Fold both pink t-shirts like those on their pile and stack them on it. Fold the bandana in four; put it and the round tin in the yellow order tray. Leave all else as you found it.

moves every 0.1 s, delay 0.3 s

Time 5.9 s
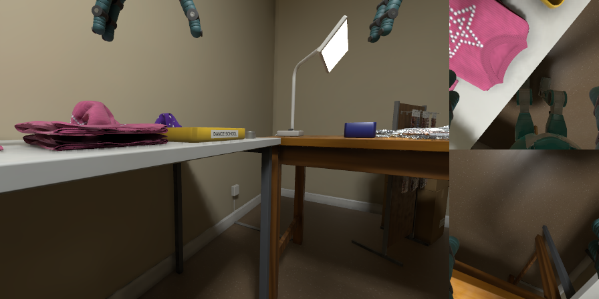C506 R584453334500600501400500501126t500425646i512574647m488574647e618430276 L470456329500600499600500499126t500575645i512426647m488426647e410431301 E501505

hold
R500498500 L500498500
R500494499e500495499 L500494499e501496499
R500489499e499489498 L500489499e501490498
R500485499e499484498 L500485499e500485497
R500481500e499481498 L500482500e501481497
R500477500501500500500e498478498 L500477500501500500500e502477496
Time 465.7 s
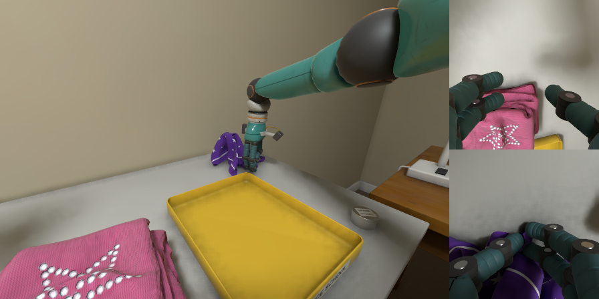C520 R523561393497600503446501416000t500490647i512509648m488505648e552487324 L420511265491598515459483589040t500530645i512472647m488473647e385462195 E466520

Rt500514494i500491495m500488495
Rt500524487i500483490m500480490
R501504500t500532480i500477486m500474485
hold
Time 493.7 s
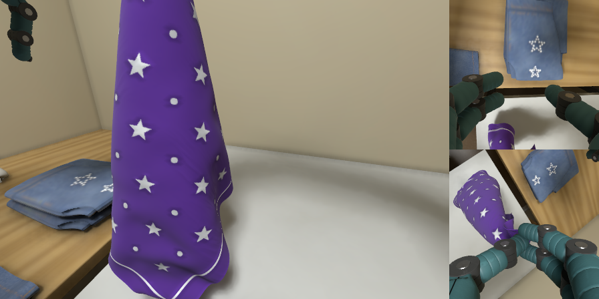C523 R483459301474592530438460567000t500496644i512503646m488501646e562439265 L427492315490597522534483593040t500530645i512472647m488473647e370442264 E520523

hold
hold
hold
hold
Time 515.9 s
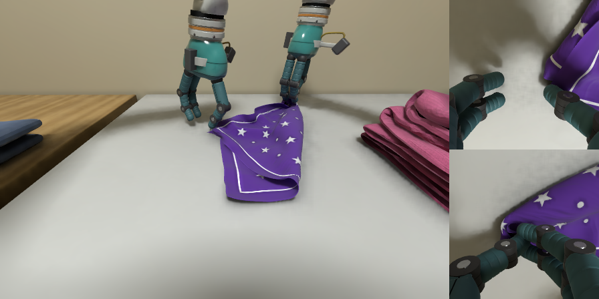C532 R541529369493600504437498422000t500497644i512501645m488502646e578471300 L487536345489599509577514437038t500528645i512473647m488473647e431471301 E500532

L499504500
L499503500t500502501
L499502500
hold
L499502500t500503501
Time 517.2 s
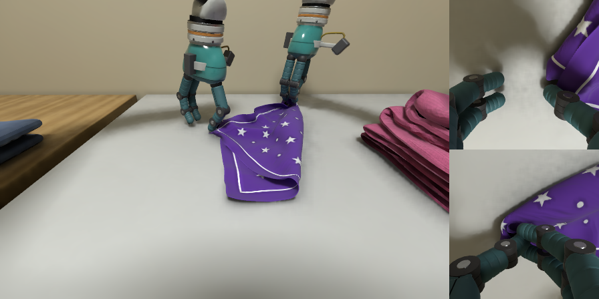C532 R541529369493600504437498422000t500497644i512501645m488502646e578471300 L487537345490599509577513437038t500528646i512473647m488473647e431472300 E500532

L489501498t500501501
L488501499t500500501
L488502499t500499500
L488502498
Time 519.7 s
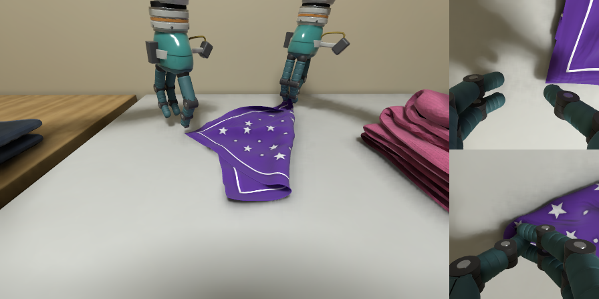C532 R541529369493600504437498422000t500497644i512501645m488502646e578471300 L475533343493600507564510423038t500528646i512473647m488473647e417469298 E500532

L506500497499507499500
L508501496499507499500
L509501495499508499500
L510500495499507499500
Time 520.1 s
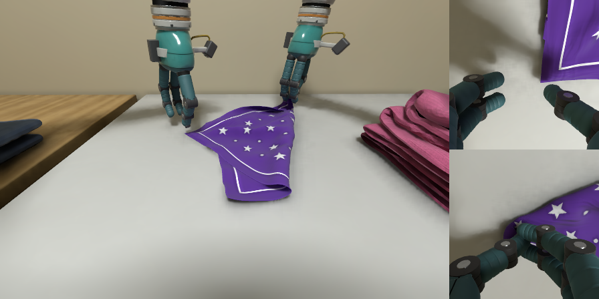C532 R541529369493600504437498422000t500497644i512501645m488502646e578471300 L476533342495600505555507417038t500528646i512473647m488473647e418469298 E500532

L511500495498507499500
L510501495499506499500
L508501496499505499500
L506501496499503500500
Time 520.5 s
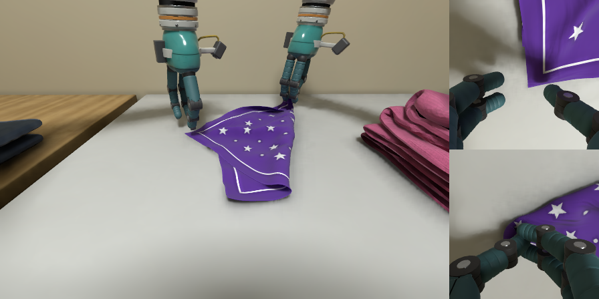C532 R541529369493600504437498422000t500497644i512501645m488502646e578471300 L481533340497600504546505411038t500528646i512473647m488473647e419469298 E500532

L505500497499502500500
hold
L501500500
hold
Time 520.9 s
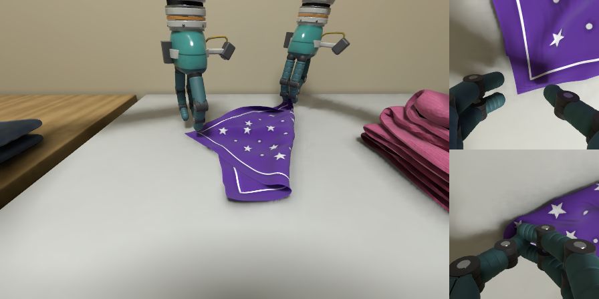C532 R541529369493600504437498422000t500497644i512501645m488502646e578471300 L484533338498600503540504408038t500528646i512473647m488473647e421469299 E500532

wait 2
L500501500
L500503500500499500500
L500506500500497500500
L500507501500496500500
L500507501500495500500
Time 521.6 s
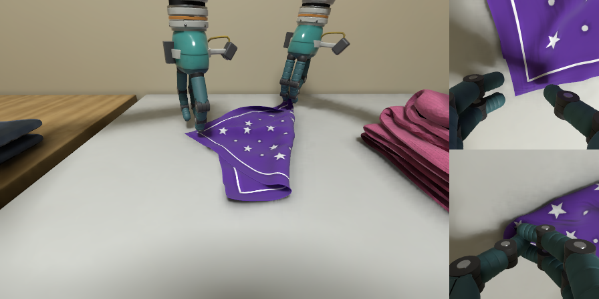C532 R541529369493600504437498422000t500497644i512501645m488502646e578471300 L485533338498600503539503408038t500528646i512473647m488473647e422470299 E500532

L500507500500495499500
L500507500500495499500
L499506500500494500500
L500506500500494500500
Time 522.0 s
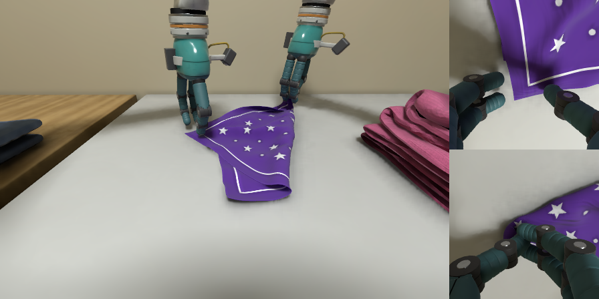C532 R541529369493600504437498422000t500497644i512501645m488502646e578471300 L485536338498600502544503410038t500528646i512473647m488473647e423471299 E500532

L500507500500494500500
L500508500500495500500
L499507500500495500500t500501500
L499507501500495500500
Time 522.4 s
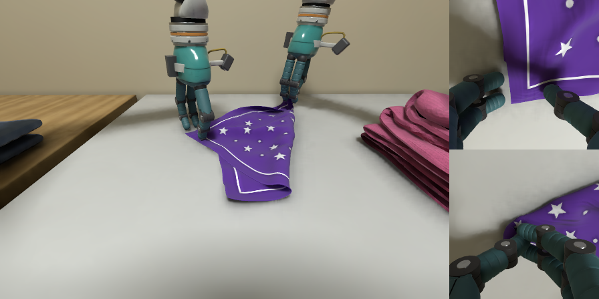C532 R541529369493600504437498422000t500497644i512501645m488502646e578471300 L485538338499600502552502414038t500528646i512473647m488473647e422472299 E500532

L500506501501496501500t500502501
L500504500t500502501m500499500
hold
Lt500503502
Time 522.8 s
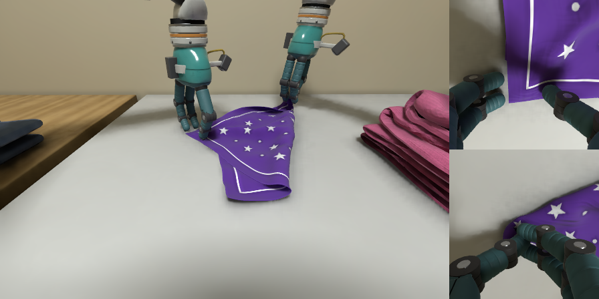C532 R541529369493600504437498422000t500497644i512501645m488502646e578472300 L485538338500600501558501419036t500527645i512473647m488474647e422473299 E500532

L499503500
Lt500504502
hold
hold
L500503500t500504501
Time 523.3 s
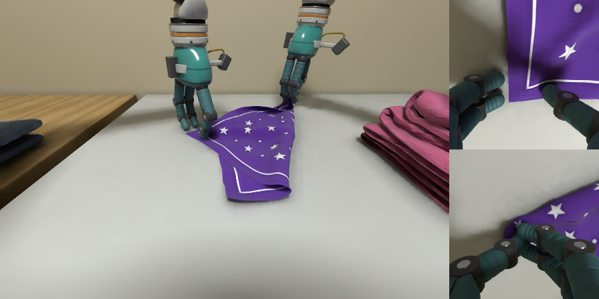C532 R541529369493600504437498422000t500497644i512501645m488502646e578471300 L485538338499600502559502420037t500527645i512473647m488473647e422473299 E500532

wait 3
L500504500499500500500
L501504500
L501503500499499500500
L501503500499499500500
L501503500
Lt500503500
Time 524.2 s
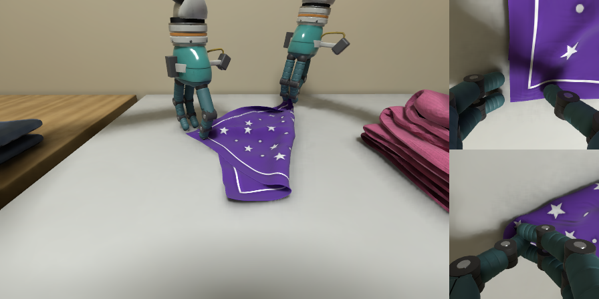C532 R541529369493600504437498422000t500497644i512501645m488502646e578471300 L485538339500600501560501420038t500528646i512473647m488473647e423473299 E500532

L501504500
hold
hold
L500503499t500498501i500505500m500504500
Lt500496500m500505500
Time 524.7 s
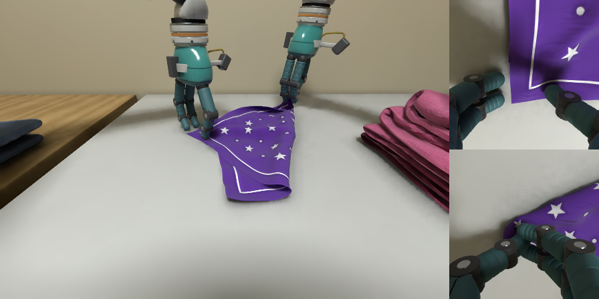C532 R541529369493600504437498422000t500497644i512501645m488502646e578471300 L485538339500600500560500420040t500530645i512473647m488473647e423473299 E500532

L501504499t500495500i500505500m500505500
L500504499t500495500i500505500m500505500
L500503499501500501500t500495500i500505500m500505500
Lt500496500i500505500m500505500
L500504499t500496500i500505500m500505500
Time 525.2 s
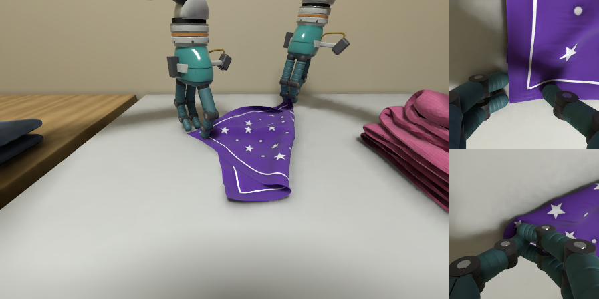C532 R541529369493600504437498422000t500497644i512501645m488502646e578471300 L485538339500600500560500420032t500526645i512477647m488477647e423473299 E500532

L500504499t500496500i500505500m500505500
L500504499t500496500i500505500m500505500
L500503499501500502500t500496501i500505500m500505500
L500504499t500496501i500505500m500505500
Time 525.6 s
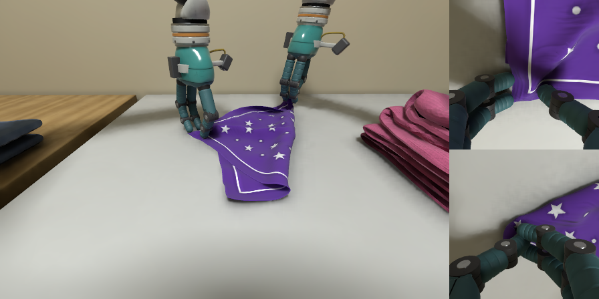C532 R541529369493600504437498422000t500497644i512501645m488502646e578471300 L486538338500600501560501420021t500522645i512483647m488483647e423473299 E500532

Lt500496501i500505500m500505500
L499504499t500496500i500506500m500505500
Lt500495500i500506500m500505500
L499504499501500501500t500495500i500506500m500506500
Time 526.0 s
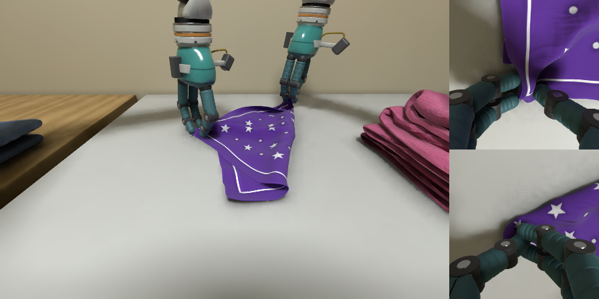C532 R541529369493600504437498422000t500497644i512501645m488502646e578471300 L486538338499600502560502420011t500517645i512489647m488488647e424473299 E500532

Lt500496500i500506499m500506499
Lt500496500i500506499m500506499
Lt500496500m500506499
Lt500495498i500506498m500505498
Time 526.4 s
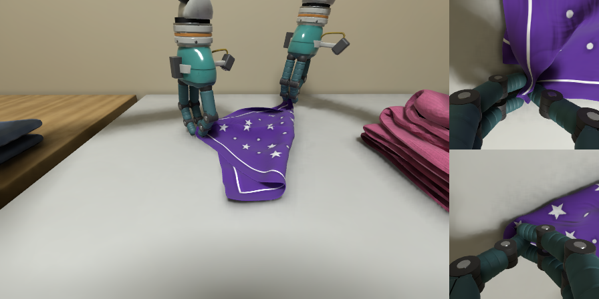C532 R541529369493600504437498422000t500497644i512501645m488502646e578471300 L486538337498600503560503420001t500512645i512494647m488493647e423473299 E500532

Lt500483492i500515493m500514493
Lt500473484i500523487m500522487
Lt500472482i500524485m500524486
Li500524486
Lt500473483
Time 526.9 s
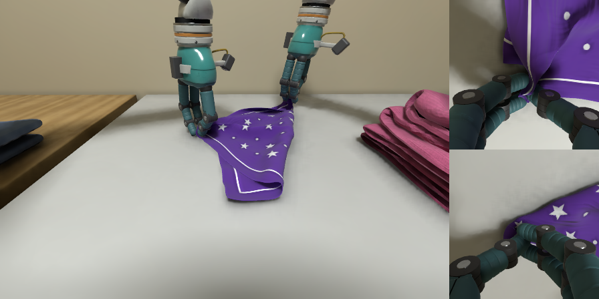C532 R541529369493600504437498422000t500497644i512501645m488502646e578471300 L486538338498600503560503420000t500509645i512497647m488496647e423473299 E500532

Lm500522487
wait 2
E500491
E500468
E500437
E500415
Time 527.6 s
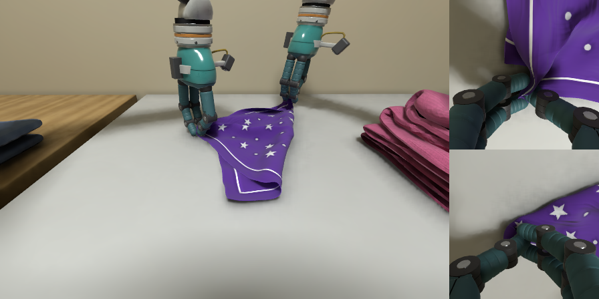C532 R541529369493600504437498422000t500497644i512501645m488502646e578471300 L486538338498600503561504421000t500508644i512497647m488498646e423473299 E500531

E500412
E500432
hold
hold
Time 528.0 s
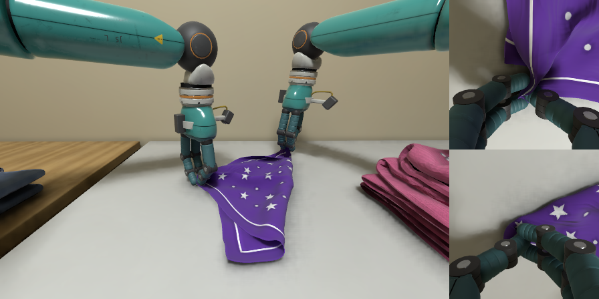C517 R542534368493600504437498423000t500497644i512501645m488502646e578477298 L486544336498600503560504420000t500508644i512497647m488498646e424479297 E500516

hold
hold
hold
hold
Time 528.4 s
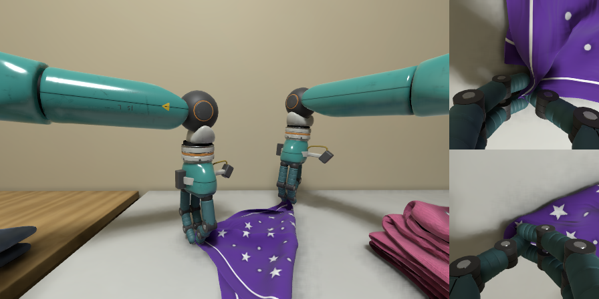C506 R542539367493600504437498423000t500497644i512501645m488502646e578481298 L487548336498600503560504420000t500508644i512497647m488498646e424483297 E500506

hold
R500499500500502501500 L500501498500501500500
R500499500500504501500 L500499498
R500498500500505501500 L500496499500502500500
R500497500500505501500 L500493501500502499500
R500496499500507501500 L499492501
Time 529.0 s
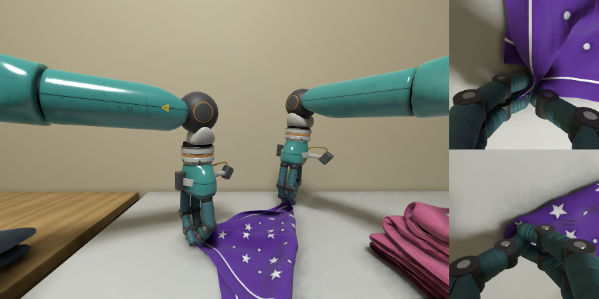C506 R542538367492600504435498424000t500497644i512501645m488502646e579481298 L487548335498600503559504420000t500508644i512497647m488498646e424483297 E500506

R499496499500508501500 L499491500500502498500
R499495499500508501500 L499489500501502498500
R499494498500509501500 L499488500501502498500
R499493498500511501500 L499488500501503498500
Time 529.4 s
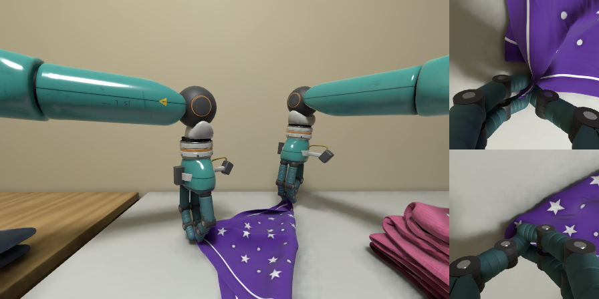C506 R542537367491600505428497430000t500497644i512502645m488502646e580481297 L486545335499600503558503418000t500508644i512497647m488498646e423482297 E500506

R500493498500512502500 L498487500500503498500
R499491498500513502500 L498485500501503498500
R499490497499513502500 L498483500501503498500
R499488496499514503500 L498483500501504498500
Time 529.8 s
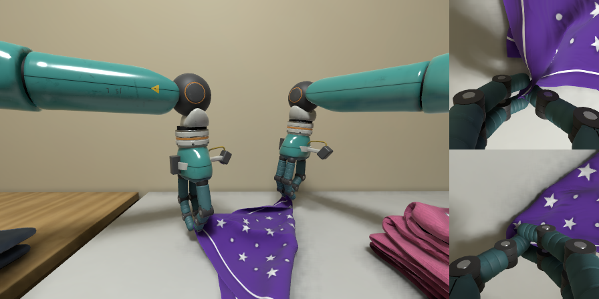C506 R542534366490599506419496442000t500497644i512502645m488502646e582481297 L486540335503600505554502416000t500508644i512497647m488498646e420479297 E500506

R499486496499515503500 L497482500502504498500
R498485495499515503500 L497481499503505499500
R498484494499515503500 L496481499502505499500
R499483493499515503500 L495482500502504498500
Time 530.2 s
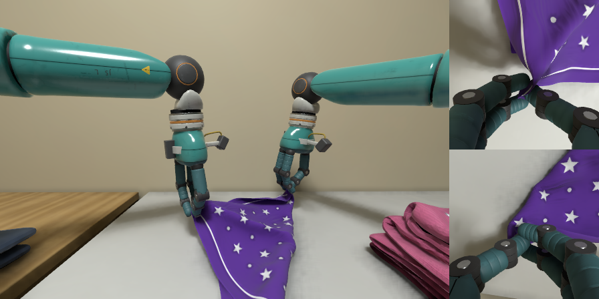C506 R541529365488599508409492460000t500497644i512502645m488502646e585480296 L485533335506600506550502413000t500508644i512497647m488498646e417476296 E500506

R498482493499515503500 L494481500502504498500
R498481492499516503500 L495480499502505499500
R498482492499516503500e509491497 L495481499502505499500
R499482492498515503500 L495481500502505499500
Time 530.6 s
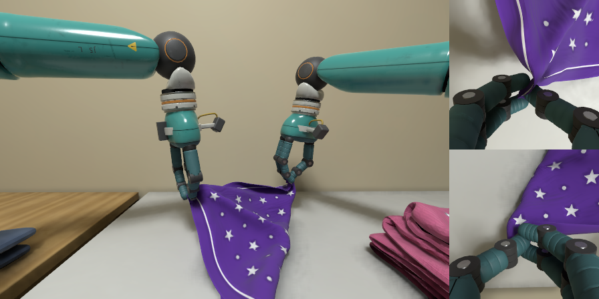C506 R540522362485598510403487481000t500497644i512502646m488502646e588478295 L483524335509599510544505411000t500508644i512497647m488498646e413472295 E500506

R498481492498515503500 L495481500502504498500
R498482492499515503500 L495482499502504499500
R498482492499515503500 L495481499503505499500
R498482491498515504500 L495481499503505499500
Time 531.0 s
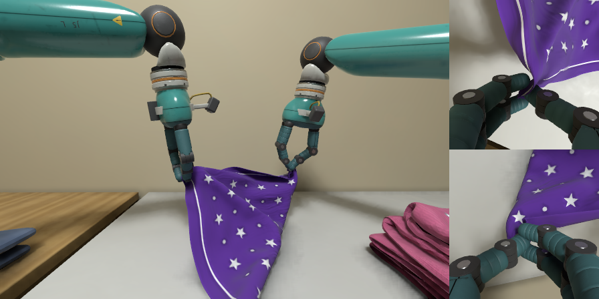C506 R540514359483598512402482504000t500497644i512502646m488502646e592475294 L481516335512599512538507408000t500508644i512497647m488498646e410468294 E500506

R498482491498515504500 L495482498502504500500
R498483491498515504500 L495482498502504500500
R498482490498515504500 L495481499502504500500
R498481490498515504500 L495482498502504500500
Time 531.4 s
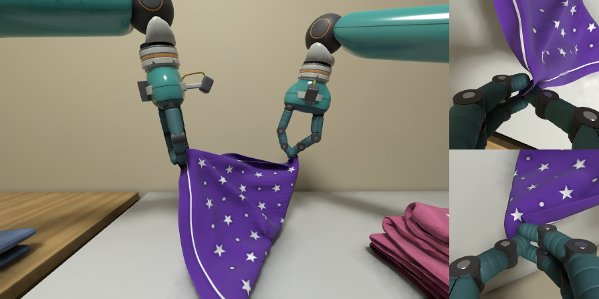C506 R539506355481597514406477527000t500497644i512503646m488502646e595473292 L479508335514598515532510406000t500508644i512497647m488498646e407465292 E500506

R498481490498515504500 L496482498503504500500
R498482489498515504500 L496482498503504500500
R498482489498515504500 L495482498502505501500
R498482490498515504500 L495482498502505501500
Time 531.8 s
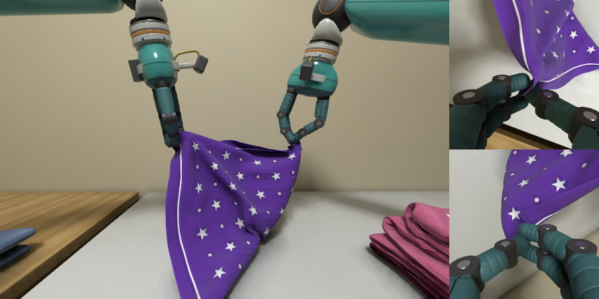C506 R538498351478596517416473548000t500497644i512503646m488502646e598470291 L477500334515597518526513404000t500508644i512497647m488498646e404461291 E500506

R497482490498515504500 L496482498503504500500
R497482489498515504500 L496482497503504500500
R498481489499515504500 L496482497502504500500
R498481489498515504500 L496482497502503500500
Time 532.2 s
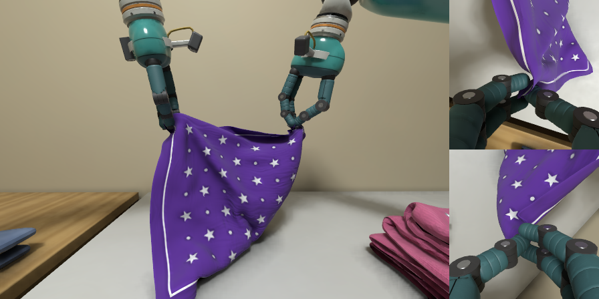C506 R537490346476595520431469566000t500497644i512503646m488502646e600468290 L475492333516597520519517403000t500508644i512497647m488498646e403457290 E500506

R497483489497514505500 L496482497502503501500
R497482489498514505500 L496481497503503501500
R498482489498515504500 L497482497503503501500
R498483490498514504500e503489497 L497483497502503501500
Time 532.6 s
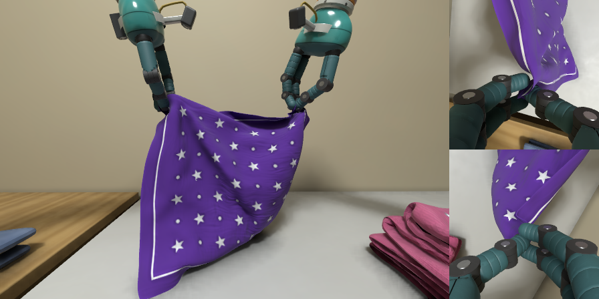C506 R535482341475594523450467580000t500497644i512503646m488502646e601465289 L473484332517596523514521403000t500508644i512497647m488498646e401454288 E500506

R498484490498513504500 L497483497502503501500
R498485491498513504500 L497485497502502501500
R498486492498511504500 L498486497502502500500
R498487492498510504500 L498488498502502500500
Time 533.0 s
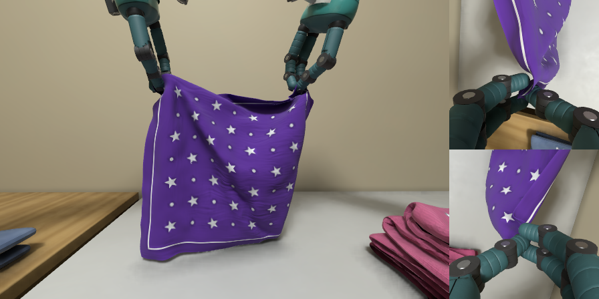C506 R534474337474593526470467589000t500497644i512503646m488502646e602461288 L472476331516595526509525404000t500508644i512497647m488498646e401450287 E500506

R499488493498510503500e503489496 L498489498502502501500
R499490493499509502500e503485495 L498489498501502501500
R498490494499507502500e503487495 L498490498501502500500
R499492495499507503500 L498491498501501500500
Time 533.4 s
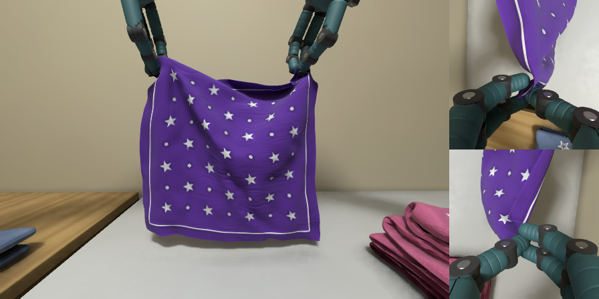C506 R534468333472592528487468594000t500497644i512503646m488502646e603457287 L471470330517594529506528404000t500508644i512497647m488498646e400448286 E500506

R499493495499506502500 L499493499501501500500
R499494496499505502500 L499494499501501501500
R499495497499504501500 L499496499
hold
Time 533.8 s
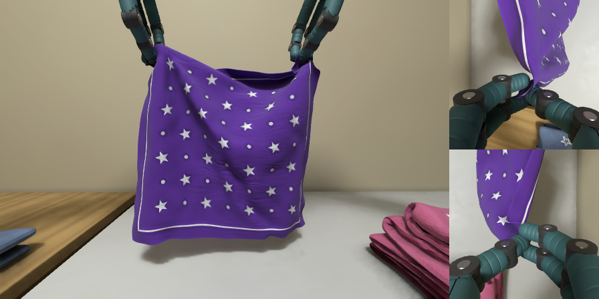C506 R533464330472591530499469595000t500497644i512503646m488502646e604452285 L470466329517594530504530405000t500508644i512497647m488498646e400446285 E500506

L500499500
R500500500
hold
hold
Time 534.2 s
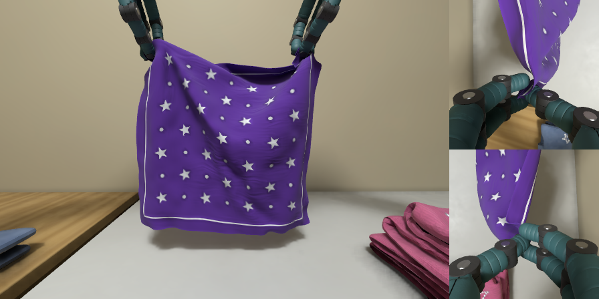C506 R533462329473591530504470595000t500497644i512503646m488502646e604451285 L470465329516594530503530405000t500508644i512497647m488498646e401445285 E500506

hold
hold
hold
hold
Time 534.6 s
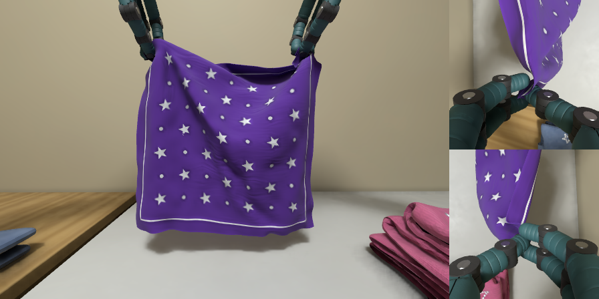C506 R533462329473591530503470595000t500497644i512503646m488502646e604451285 L470464329516594530503530405000t500508644i512497647m488498646e401445285 E500506

hold
hold
hold
hold
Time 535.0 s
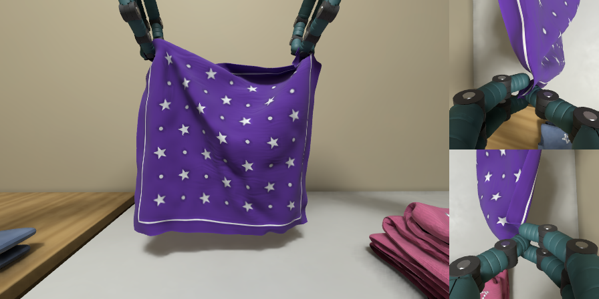C506 R533462329473591530503470595000t500497644i512503646m488502646e604451285 L470464329516594530503530405000t500508644i512497647m488498646e401445285 E500506

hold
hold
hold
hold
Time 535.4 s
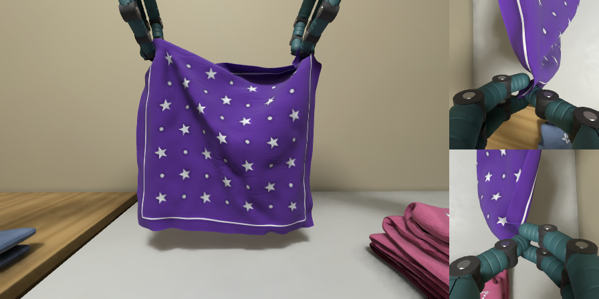C506 R533462329473591530503470595000t500497644i512503646m488502646e604451285 L470464329516594530503530405000t500508644i512497647m488498646e401445285 E500506

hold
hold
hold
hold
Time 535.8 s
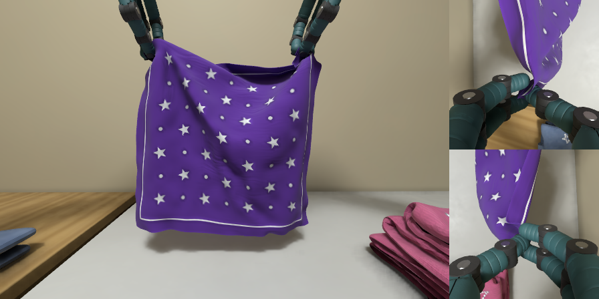C506 R533462329473591530503470595000t500497644i512503646m488502646e604451285 L470464329516594530503530405000t500508644i512497647m488498646e401445285 E500506

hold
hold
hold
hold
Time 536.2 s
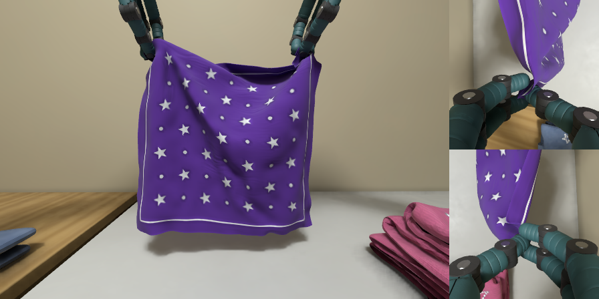C506 R533462329473591530503470595000t500497644i512503646m488502646e604451285 L470464329516594530503530405000t500508644i512497647m488498646e401445285 E500506

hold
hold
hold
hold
